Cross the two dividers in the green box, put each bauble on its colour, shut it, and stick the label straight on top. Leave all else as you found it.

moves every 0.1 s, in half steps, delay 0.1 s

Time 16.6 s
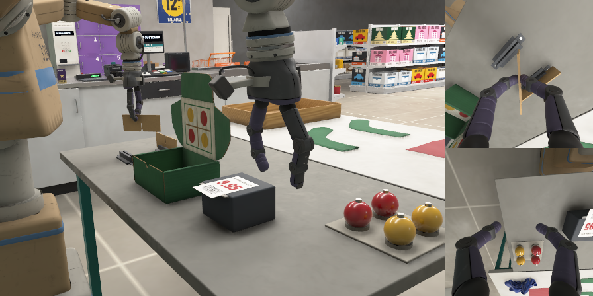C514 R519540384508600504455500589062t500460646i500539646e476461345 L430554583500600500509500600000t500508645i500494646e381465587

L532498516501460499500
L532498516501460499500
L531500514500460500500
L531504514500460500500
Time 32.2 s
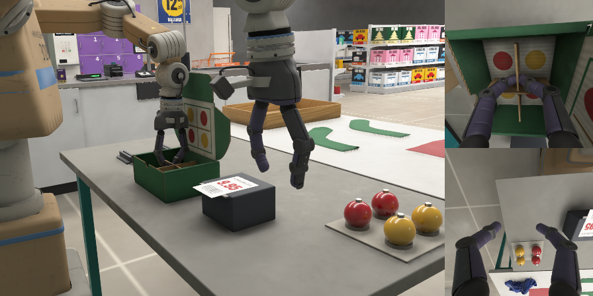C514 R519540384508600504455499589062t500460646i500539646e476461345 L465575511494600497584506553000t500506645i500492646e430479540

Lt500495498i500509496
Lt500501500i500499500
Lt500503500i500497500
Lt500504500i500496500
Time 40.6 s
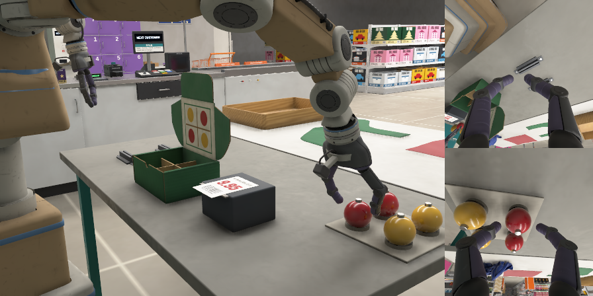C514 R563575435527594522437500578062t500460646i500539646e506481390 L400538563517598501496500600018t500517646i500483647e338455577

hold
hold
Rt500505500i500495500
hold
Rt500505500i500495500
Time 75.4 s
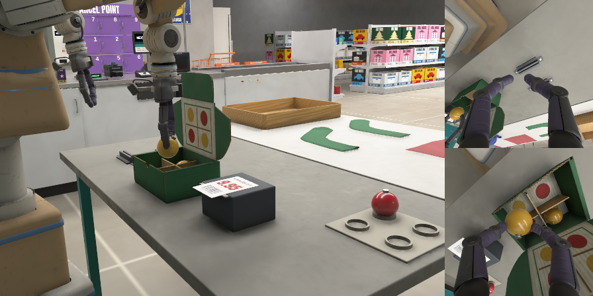C514 R467553491500600500506500600040t500471646i500528647e490462448 L400538563518598501496500600018t500517646i500483647e339455577

hold
R501510499
R503524497
R503544497
R503558494
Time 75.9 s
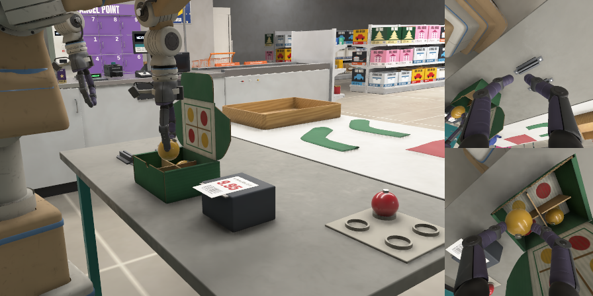C514 R468557491500600500506500600040t500471646i500528647e491465449 L400538563518598501496500600018t500517646i500483647e339455577

R501566496
R500566497500500500500
R500554497
R500542497
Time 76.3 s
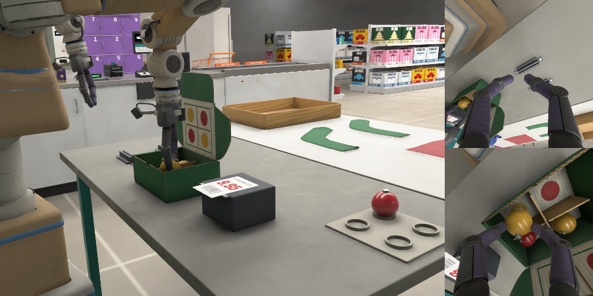C514 R468571491500600499506501600040t500471646i500528647e490475451 L400538563518598501496500600018t500517646i500483647e339455577

R500526497
R499516496
hold
hold
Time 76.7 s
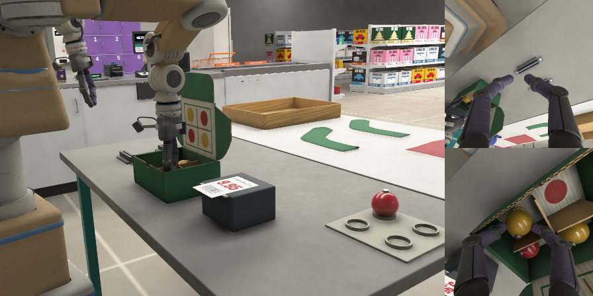C514 R468576491500600499506501600040t500472646i500528647e490478452 L400538563518598501496500600018t500517646i500483647e339455577

hold
Rt500504499i500494499
R500498497t500501500i500499500
Rt500498500i500502500
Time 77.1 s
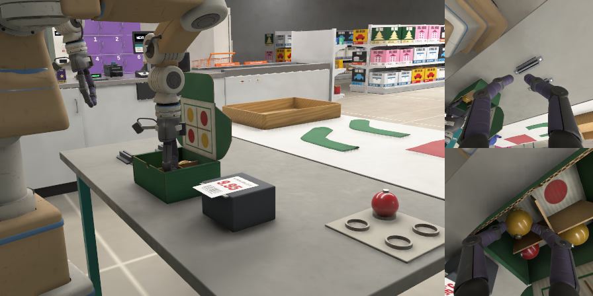C514 R468576491500600499506501600040t500471646i500528647e490478452 L400538563518598501496500600018t500517646i500483647e339455577

Rt500497500i500502500
Rt500498500
hold
hold
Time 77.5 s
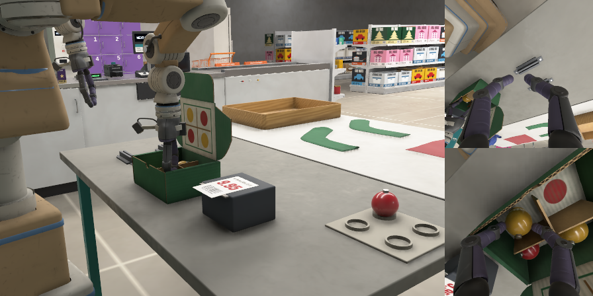C514 R468576491500600499506501600045t500469646i500530647e490478452 L400538563518598501496500600018t500517646i500483647e339455577

hold
R500480497t500499500
R500458497e503468497
R500428497e501450493
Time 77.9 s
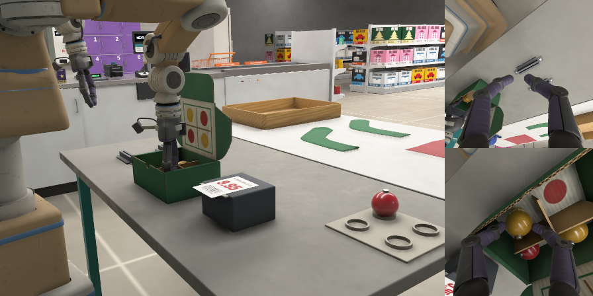C514 R468574491500600500506500600045t500469646i500530647e490475451 L400538563518598501496500600018t500517646i500483647e339455577

R504412493e504438484
R519422476
R536442456
R558466434
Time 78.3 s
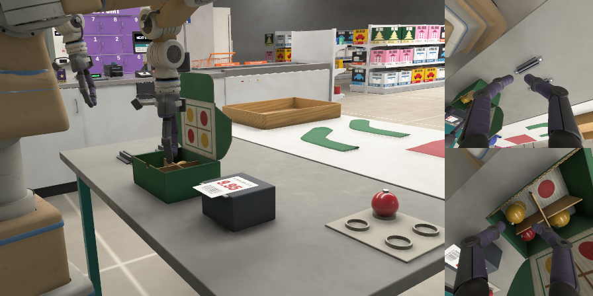C514 R470559489501600500506500600046t500468646i500530647e494464444 L400538563518598501496500600018t500517646i500483647e338456577

R573484420
R577494416
R577494416e534492407
R578496420e524494414
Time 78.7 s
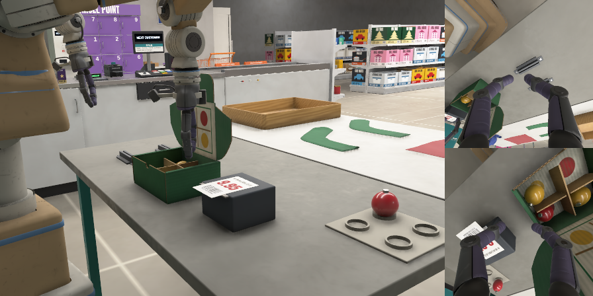C514 R485556473500600500506500600046t500468646i500530647e503463425 L400538563518598501496500600018t500517646i500483647e338456577

R584496425e519498417
R587500434500494494500e513504425
R592502442503486489500e507504436
R596506452506476480500e505506442
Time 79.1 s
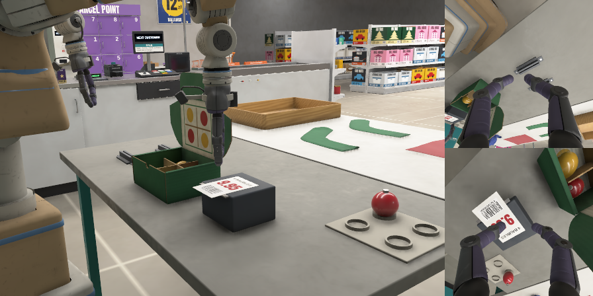C514 R503556459502600501503499600046t500468646i500530647e506463408 L400538563518598501496500600018t500517646i500483647e338455577

R598508462509470477500e502508451
R603510471507468476500e502518453
R606510476509468475500e502528453
R608512475509468475500e500530455
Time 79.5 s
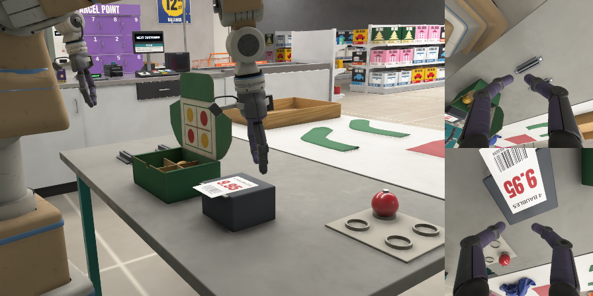C514 R524558452515599508482495598046t500468646i500530647e506466397 L400538563518598501496500600018t500517646i500483647e338456577

R606510476509468475500e499530459
R608512478507468473500e499538465
R606512479509468475500e497534469
R606512479509468475500e499528482
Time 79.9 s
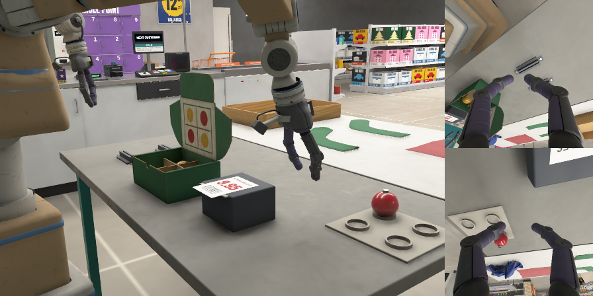C514 R547561447529594518460495591046t500468646i500530647e506473389 L400538563518598501496500600018t500517646i500483647e338455577

R609510479510466473500e500528486
R602508481509468475500e501534496 Le503498500
R591508481509472477500
R565506489506480483500
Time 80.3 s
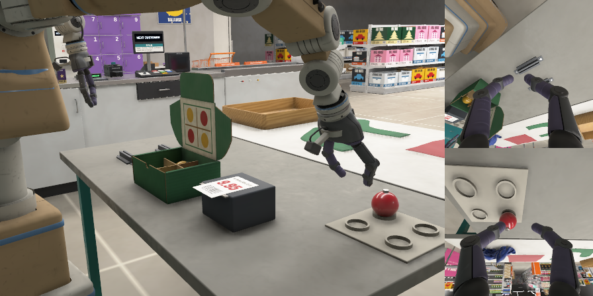C514 R569564443538587531440498580046t500468646i500530647e505478387 L400538563518598501496500600018t500517646i500483647e338455577

R540502495506488489500
R516498501504494493500
R503496503
hold
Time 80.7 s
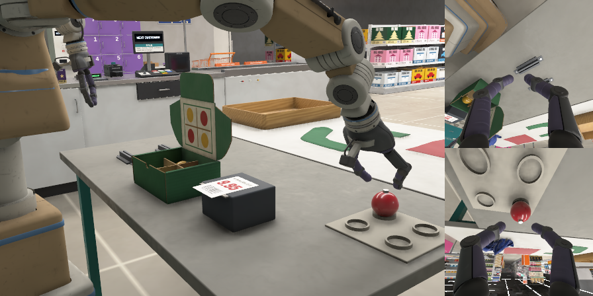C514 R577565442541584536433500575046t500468646i500530647e506481388 L400538563517598501496500600018t500517646i500483647e338455577

hold
hold
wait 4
R494496503
hold
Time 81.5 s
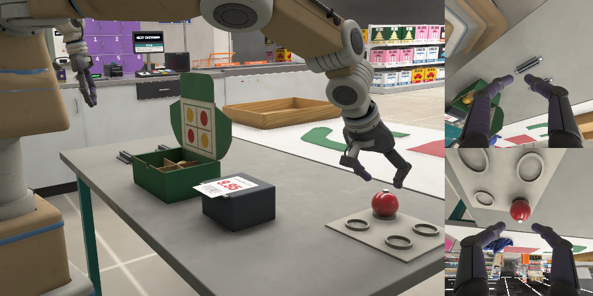C514 R577565442541584536433500575046t500468646i500530647e506481389 L400538563517598501496500600018t500517646i500483647e338455577

hold
hold
R499512504t500492500i500508500
R501528510
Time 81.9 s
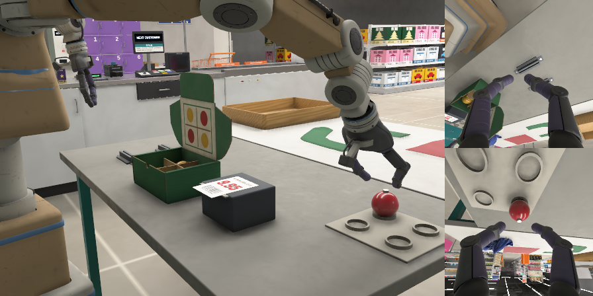C514 R577565442541584536434500575046t500468646i500531647e506481389 L400538563517598501496500600018t500517646i500483647e338455577

R506540514
R511540514
R513534513
R510524510i500501500
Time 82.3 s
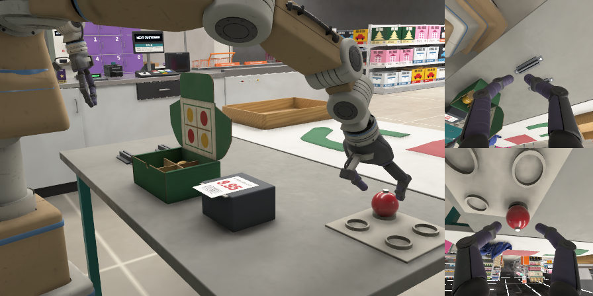C514 R579574445541584536433500575061t500460646i500538647e506487397 L400538563517598501496500600018t500517646i500483647e338455577

R504512507
hold
hold
hold
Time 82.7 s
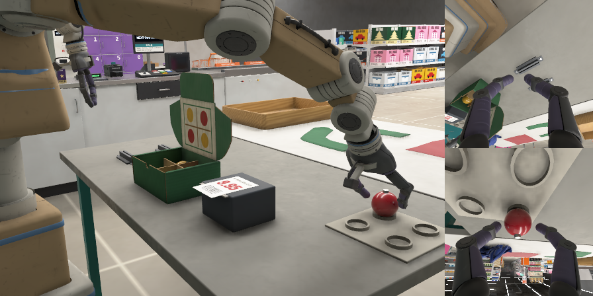C514 R580576447541584536433500575061t500460646i500538647e506489399 L400538563517598501496500600018t500517646i500483647e338455577

Rt500505500i500495500
hold
Rt500505500i500495500
Rt500505500i500495500
Rt500505500i500494500
